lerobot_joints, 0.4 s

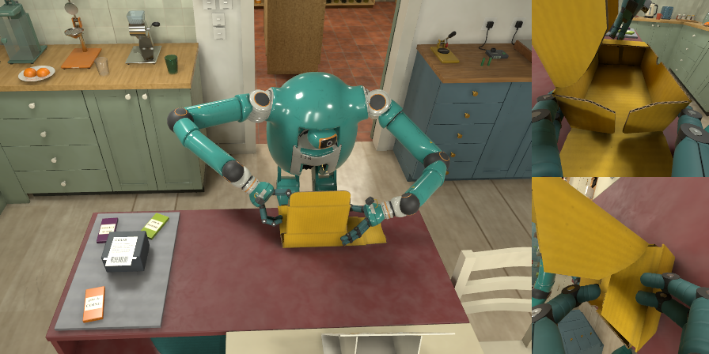R joints 83 88 -69 114 -52 30 -76, 513 -154 98, 32 76 -57, 29 -65 -70, 43, tips 0 -32 129, 12 31 131, -12 25 130. L joints 62 53 -41 93 -56 54 -155, 508 36 45, -2 -93 -37, -100 2 2, 126, tips 0 82 143, 12 -80 144, -12 -80 144. Torso joints 433. Base. Camera 1515 -277 1113, -76 4 -64, 5 100 0
{"right_j1.pos": 83.2, "right_j2.pos": 88.3, "right_j3.pos": -68.8, "right_j4.pos": 114.3, "right_j5.pos": -51.6, "right_j6.pos": 30.0, "right_j7.pos": -75.7, "right_grip.pos": 34, "right_thumb_x.pos": 0.0, "right_thumb_y.pos": -31.6, "right_thumb_z.pos": 129.1, "right_index_x.pos": 11.5, "right_index_y.pos": 30.8, "right_index_z.pos": 131.2, "right_middle_x.pos": -11.5, "right_middle_y.pos": 25.3, "right_middle_z.pos": 129.8, "left_j1.pos": 62.4, "left_j2.pos": 53.3, "left_j3.pos": -40.7, "left_j4.pos": 93.0, "left_j5.pos": -55.7, "left_j6.pos": 54.3, "left_j7.pos": -155.2, "left_grip.pos": 100, "left_thumb_x.pos": 0.0, "left_thumb_y.pos": 81.9, "left_thumb_z.pos": 142.7, "left_index_x.pos": 11.5, "left_index_y.pos": -79.7, "left_index_z.pos": 144.2, "left_middle_x.pos": -11.5, "left_middle_y.pos": -79.8, "left_middle_z.pos": 144.0, "t1.pos": 432.7, "forward.pos": 0.0, "left.pos": 0.0, "turn_left.pos": 0.0}

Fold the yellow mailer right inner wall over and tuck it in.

{"right_j1.pos": 83.5, "right_j2.pos": 87.5, "right_j3.pos": -70.8, "right_j4.pos": 114.9, "right_j5.pos": -54.6, "right_j6.pos": 28.1, "right_j7.pos": -74.5, "right_grip.pos": 44, "right_thumb_x.pos": 0.0, "right_thumb_y.pos": -31.5, "right_thumb_z.pos": 129.2, "right_index_x.pos": 11.5, "right_index_y.pos": 30.6, "right_index_z.pos": 131.5, "right_middle_x.pos": -11.5, "right_middle_y.pos": 53.2, "right_middle_z.pos": 135.9, "left_j1.pos": 62.9, "left_j2.pos": 53.0, "left_j3.pos": -40.8, "left_j4.pos": 92.3, "left_j5.pos": -55.6, "left_j6.pos": 54.9, "left_j7.pos": -155.5, "left_grip.pos": 100, "left_thumb_x.pos": 0.0, "left_thumb_y.pos": 78.5, "left_thumb_z.pos": 144.4, "left_index_x.pos": 11.5, "left_index_y.pos": -73.3, "left_index_z.pos": 146.8, "left_middle_x.pos": -11.5, "left_middle_y.pos": -78.9, "left_middle_z.pos": 144.5, "t1.pos": 432.0, "forward.pos": 0.0, "left.pos": 0.0, "turn_left.pos": 0.0}
